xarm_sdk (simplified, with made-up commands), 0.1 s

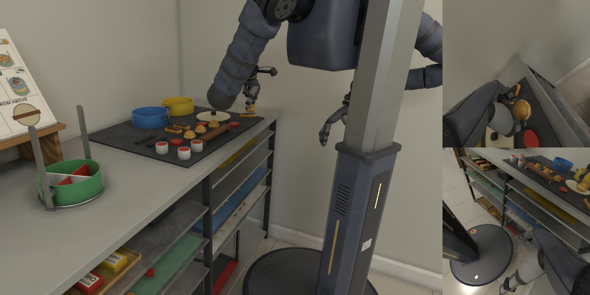R 119 -201 810, -38 7 -92, 63 74 -21, 96, tips 15 -12 123, 21 106 124, 4 106 125, -13 107 122, -28 104 102. L 478 -42 892, 8 19 -98, -53 84 12, 24, tips 15 -19 124, 15 -72 126, 6 -44 66, -10 -41 59, -22 -40 54. Base. Camera -576 800 1253, 77 -51 -39, -55 -84 0
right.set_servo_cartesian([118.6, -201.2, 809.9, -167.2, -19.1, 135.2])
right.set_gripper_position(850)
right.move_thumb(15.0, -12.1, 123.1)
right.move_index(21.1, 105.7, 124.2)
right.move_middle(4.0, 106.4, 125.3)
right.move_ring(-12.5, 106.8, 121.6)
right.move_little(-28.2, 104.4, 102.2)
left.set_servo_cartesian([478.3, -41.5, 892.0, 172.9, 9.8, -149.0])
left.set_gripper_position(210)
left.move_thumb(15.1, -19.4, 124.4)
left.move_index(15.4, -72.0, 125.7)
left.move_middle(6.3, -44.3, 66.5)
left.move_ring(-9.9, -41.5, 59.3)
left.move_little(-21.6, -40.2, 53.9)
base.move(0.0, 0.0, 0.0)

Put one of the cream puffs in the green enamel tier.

right.set_servo_cartesian([118.3, -201.1, 810.0, -167.2, -19.1, 135.2])
right.move_thumb(14.9, -12.0, 123.1)
right.move_index(21.1, 105.6, 124.3)
right.move_middle(3.9, 106.3, 125.3)
right.move_ring(-12.6, 106.7, 121.6)
right.move_little(-28.2, 104.3, 102.2)
left.set_servo_cartesian([478.3, -32.6, 894.9, 172.9, 9.8, -148.0])
left.set_gripper_position(74)
left.move_thumb(14.9, -25.6, 124.2)
left.move_index(16.1, -65.1, 124.7)
left.move_middle(6.3, -44.3, 66.3)
left.move_ring(-10.0, -41.6, 59.1)
left.move_little(-20.8, -40.2, 54.6)
